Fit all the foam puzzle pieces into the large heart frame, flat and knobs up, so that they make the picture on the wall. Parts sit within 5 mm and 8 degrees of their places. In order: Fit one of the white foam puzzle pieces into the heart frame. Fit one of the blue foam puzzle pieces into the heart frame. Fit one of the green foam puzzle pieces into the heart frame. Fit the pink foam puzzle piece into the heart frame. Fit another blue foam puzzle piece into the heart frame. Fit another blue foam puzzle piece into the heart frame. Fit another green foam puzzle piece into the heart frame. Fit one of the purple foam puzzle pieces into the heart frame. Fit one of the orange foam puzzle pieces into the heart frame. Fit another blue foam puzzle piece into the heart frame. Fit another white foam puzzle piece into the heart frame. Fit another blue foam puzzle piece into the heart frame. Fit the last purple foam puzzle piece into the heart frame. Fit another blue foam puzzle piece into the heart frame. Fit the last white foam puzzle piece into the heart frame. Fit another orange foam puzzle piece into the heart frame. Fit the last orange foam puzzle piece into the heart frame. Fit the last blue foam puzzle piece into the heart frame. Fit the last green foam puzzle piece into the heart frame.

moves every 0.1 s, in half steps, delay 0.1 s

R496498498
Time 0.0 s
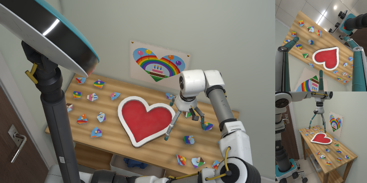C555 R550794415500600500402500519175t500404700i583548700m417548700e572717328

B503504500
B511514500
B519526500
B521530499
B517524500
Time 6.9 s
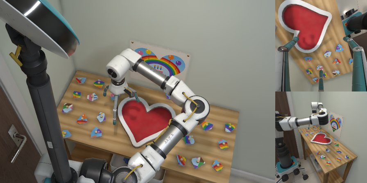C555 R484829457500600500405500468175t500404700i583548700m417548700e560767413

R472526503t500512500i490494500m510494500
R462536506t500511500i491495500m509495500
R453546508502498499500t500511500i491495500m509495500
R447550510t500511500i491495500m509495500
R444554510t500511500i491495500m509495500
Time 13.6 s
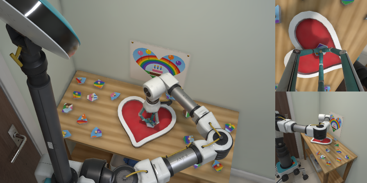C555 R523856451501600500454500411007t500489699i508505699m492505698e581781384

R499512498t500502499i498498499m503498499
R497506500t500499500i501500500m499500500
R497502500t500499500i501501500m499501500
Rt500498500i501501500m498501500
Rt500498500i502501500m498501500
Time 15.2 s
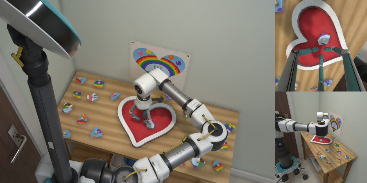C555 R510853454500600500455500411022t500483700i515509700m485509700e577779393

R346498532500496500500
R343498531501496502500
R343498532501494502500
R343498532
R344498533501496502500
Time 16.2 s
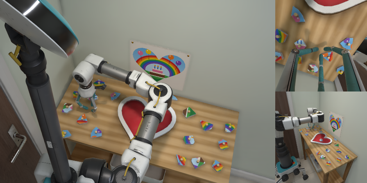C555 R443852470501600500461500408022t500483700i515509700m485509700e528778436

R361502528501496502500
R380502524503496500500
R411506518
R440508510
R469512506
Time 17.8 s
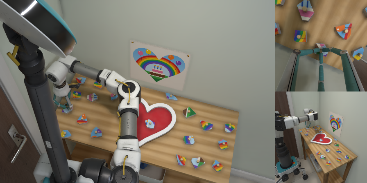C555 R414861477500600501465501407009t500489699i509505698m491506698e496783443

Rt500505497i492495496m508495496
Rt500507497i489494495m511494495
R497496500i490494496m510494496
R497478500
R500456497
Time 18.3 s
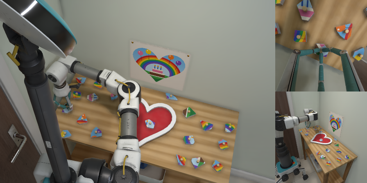C555 R414862477500600500465501406008t500489698i508505698m491505698e496783443

R512442493500492500500
R530442487500482500500
R559454478500466500500
R584468471500450500500
R608482463499436498500
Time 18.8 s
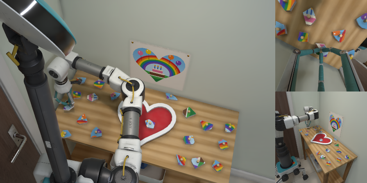C555 R419852475500600501474501404008t500489698i508505698m491505698e502778442

R621490458499428498500
R630496453499424498500
R633498454499422498500
R633498454499422498500
R630498453499420498500
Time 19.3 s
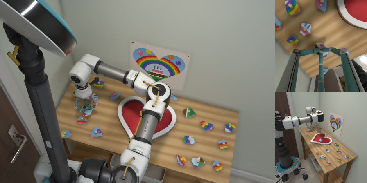C555 R445850466500600501527501404008t500489698i508505698m491505698e529777435

R630498453498420497500
R630498453498420497500
R630498456499422498500e613502411
R632498455499422498500e609502402
R632498455499422498500e603506394
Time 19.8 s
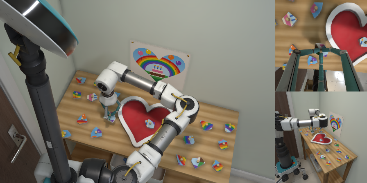C555 R475850456500600501577501436008t500489698i508505698m491505698e556778419

R630498453499420498500e592506387
R629498455499420498500
R627498456499422498500
R617500459499430498500
R602504465499440498500
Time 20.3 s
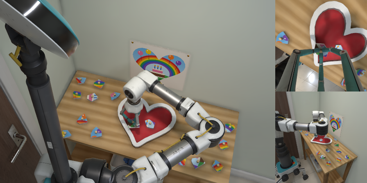C555 R504850446499600501600501491008t500489698i508505698m491505698e576779393

R575506473499454498500
R548506481499468498500
R523508490
R508508497
R499506498500498497500
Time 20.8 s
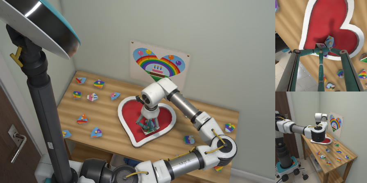C555 R520851440499600500597500524008t500489698i508505698m491505698e583781377

R497502500
hold
hold
R499508498500502500500
R499518498
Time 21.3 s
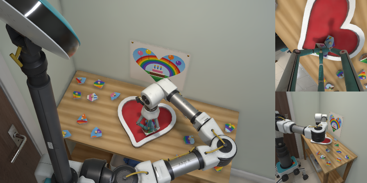C555 R521852440501600500597499525008t500489698i508505698m491505698e583781378

R499526498
R499526498500502500500
R497522500
R499518498t500505498i493496497m507497497
R498512497t500502499i498499499m502499499
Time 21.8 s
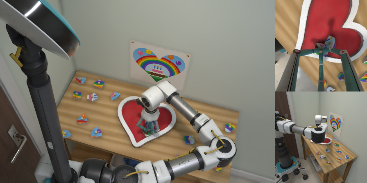C555 R521858440500600500597500524008t500489698i508505698m491505698e583783377

R498508497t500499500i501500500m499500500
Rt500499500i501500500m499500500
R497500500t500498500i501501500m498501500
Rt500497500i502501500m498501500
hold
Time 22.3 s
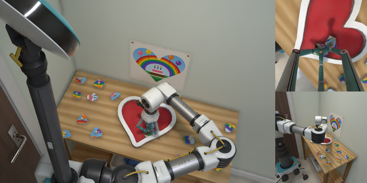C555 R521860440500600500597500523012t500487698i510506698m489506698e583784377

Rt500499500
R497494500t500498500i504502500m497501500
R497480500t500496501i505503501m496503501
R499466498t500499501i502501501m498501501
R513462500t500500501i500500501e508484481
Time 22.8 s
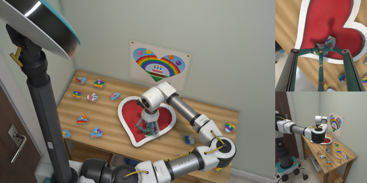C555 R521858440500600500597500523022t500482699i515509699m485509699e583784377

R531468501
R562478508500500500500
R587486512
R613492517
R629494517
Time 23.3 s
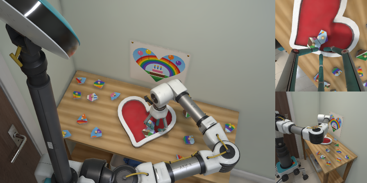C555 R533853442500600500597500524021t500483700i515508700m485508699e585781372

R637496519
R639498520
R639498520
R639496520
R639496520e502494486
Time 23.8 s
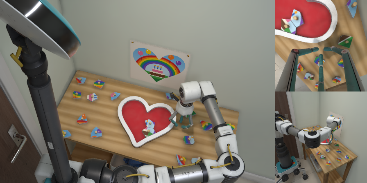C555 R563853446499600500597501524021t500483700i515508700m485508699e587782361

R636496520502498499500
R625500518
R607504514
R576506510
R550506507
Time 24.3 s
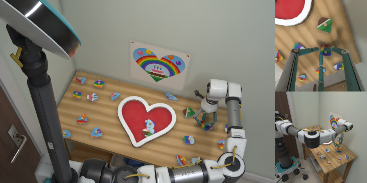C555 R591853450499600500597501524021t500483700i515508700m485508699e587782360

R525508503
R510508500
R500506500
hold
hold
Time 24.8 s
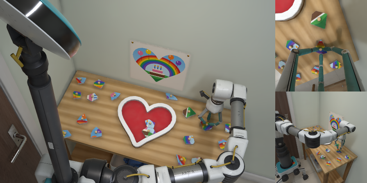C555 R597856451500600501597500525021t500483700i515508700m485508699e587782361

hold
R496512495t500501500i499499500
R496526495t500503500i497499500m502499500
R498532494t500503499i496498499m503498499
R498526497t500507498i491495497m509495497
R498514497t500504500i497498500m503499500
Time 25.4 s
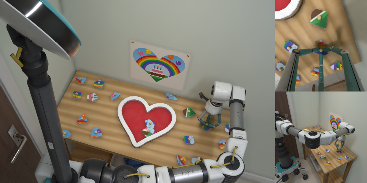C555 R596860451500600500597500524016t500486699i512507699m487507699e587783361

R496506498i498499501m501499501
Ri498499500m501499500
Rt500504498i492495496m508495497
Ri493496497m507496497
R499494498i493496497m507496497
R499476498
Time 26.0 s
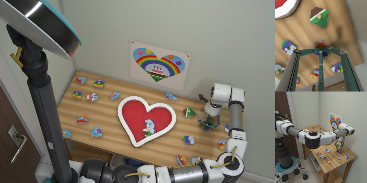C555 R596862451500600501597500524008t500489699i508505699m490505698e587784361

R496454498500502500500
R486440498500512500500t500505498
R472440496500524500500i493497497m507497497
R454452495500544500500i492497497m508497497
R435466494500564500500i492496497m508496497
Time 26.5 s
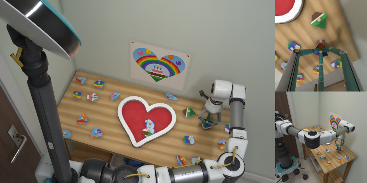C555 R595854451500600501598500518008t500489698i508505698m490505698e587782361

R417480493498582501500
R407488493498594501500t500505498i491495496m509495496e500494503
R401494492498600501500t500506498
R398496492500602500500
R397498490500602500500
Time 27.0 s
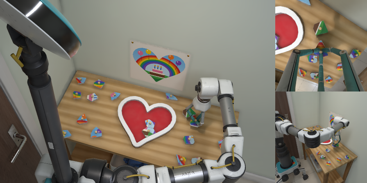C555 R578849450500600500591500459008t500489698i508505698m491505698e587781360

R397498490500604500500
R398498492500604503500
R398498492500604503500e495498526
R398498492500602503500e495496526
R401498492500600500500e493496533
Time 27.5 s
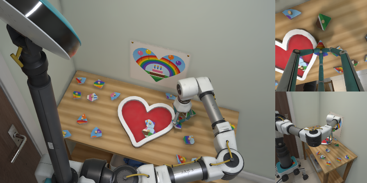C555 R556850448500600500536500407007t500489698i507505698m491505698e587781365

R408498492500592500500e491496534
R421502492500580500500e491500532
R441504495500560500500
R461508495500542503500
R479510499
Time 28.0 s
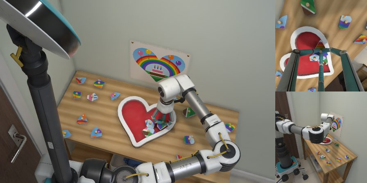C555 R537850447501600500472501404007t500489698i507505698m491505698e585780372

R490510497
R496506498500502500500
hold
hold
hold
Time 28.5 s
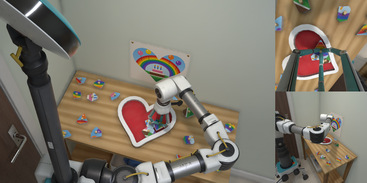C555 R535852447500600500462500407007t500489698i507505698m491505698e585781373

R499508496500502500500i493494497
R500518493500504500500
R500526493
R499524496
R499522498502502499500
R499518498t500505499i494495498m506496498
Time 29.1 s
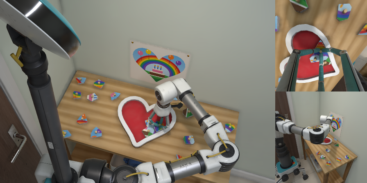C555 R535856446500600500461500408007t500489698i507505698m491505698e585782373

R499512498t500502499i498498499m502499499
R497506500500500500500t500499500i501500500m499500500
Rt500499500i501501500m499501500
Rt500498500i502501500m499501500
Rm498501500
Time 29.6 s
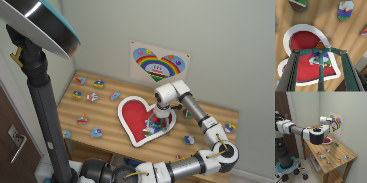C555 R535859446500600501460501408010t500487698i509506698m490506698e585783373

Rm499501500
Rt500499500i503502500m498501500
R498494497t500496501i506503501m496502501
R498480497t500495501i506503501m495503501
R496466498t500499501i502501501m498501501
R485462507t500501500m500500501
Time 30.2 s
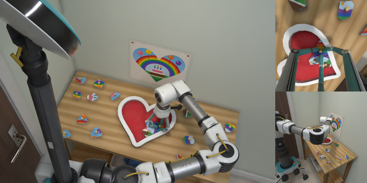C555 R535859446500600500460500408022t500482699i515509699m485509698e585783372

R467470515t500501500
R441480528
R416486541e471492577
R394490553500502500500
R380494561
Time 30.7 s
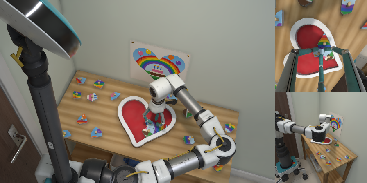C555 R527853451500600500460500408022t500483699i515509699m485509699e582781381

R373498561
R372498562500502500500
R372498563e418498607
R370496564e412496602
R370498564503502500500e406496594
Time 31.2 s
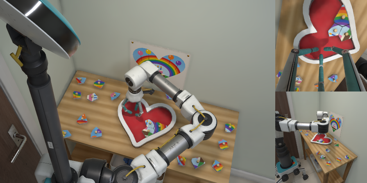C555 R500853465500600500459500409021t500483699i515509699m485509699e567781407

R370498564
R372498563
R372498563
R373498564500502500500
R374498563
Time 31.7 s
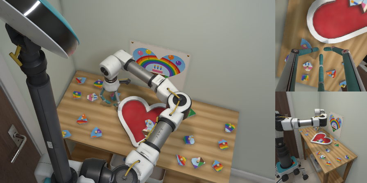C555 R472853480500600500458500409021t500483699i515509699m485509699e543780428

R384500556503502500500
R400502546
R427506533
R453508524
R474512512
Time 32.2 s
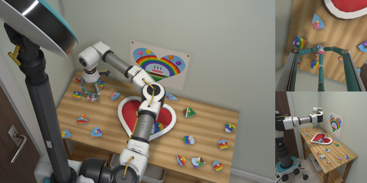C555 R448853492500600500457500410021t500483699i515509699m485509699e519781439

R488510504
hold
R499502498
hold
hold
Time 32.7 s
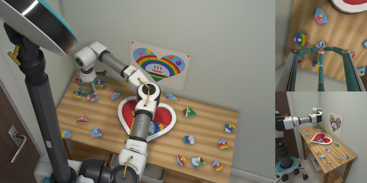C555 R445856494500600501457501410021t500483699i515509699m485509699e516782440

hold
R500514497
R502528496t500504499i495497498m506497498
R502534496t500502500i499499500m502499500
R499526498t500501500i499499500m501499500
R497514500t500504499i494496499m505497499
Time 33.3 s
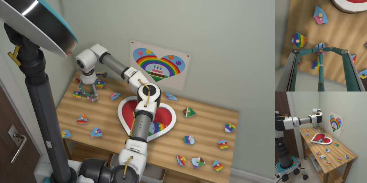C555 R446860494500600500457500410015t500486699i512507698m489507698e517784439

Rt500504501i497498501m503498501
Rt500503501i498499501m503498501
Rt500499500i499499500m501499500
Rt500504497i493496496m507496496
R499496498t500506497i491495496m509495496
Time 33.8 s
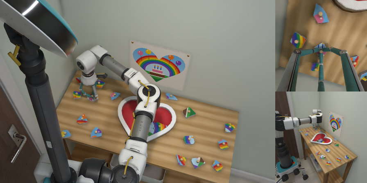C555 R446862494500600501457501410010t500488700i510506700m491506700e517785439

R499478498t500505498i494497497m506497497
R499456496i494497498
R512442489500494500500
R529442478500484500500m506496498
R555452460500470500500
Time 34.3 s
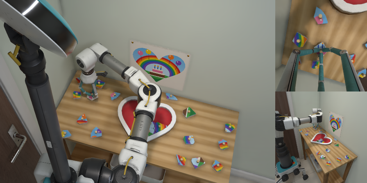C555 R446856493500600501457501410008t500488698i509505698m492505698e518782439

R579466445499456498500i493496497
R600480434499444498500m507496497
R613490424499438498500t500505498
R622496420499434498500
R624498416497432500500t500506498i491495497m508495497
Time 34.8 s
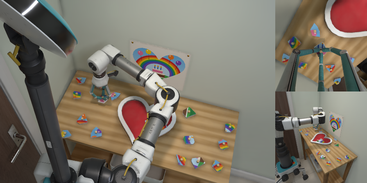C555 R464849482500600501490501401008t500488698i509505698m492505698e538779431

R623500417497432500500t500507498m509495496e615502413
R623500417497432500500
R623498417499432498500
R621498418499432498500
R609500425499438498500
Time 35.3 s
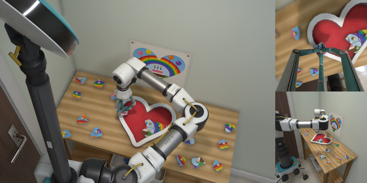C555 R492850463500600501541501409008t500489698i509505698m492505698e564779411

R593502437499446498500
R568504454499460498500
R544506469499474498500
R522510483499486498500t500506498i491494496
R507510492
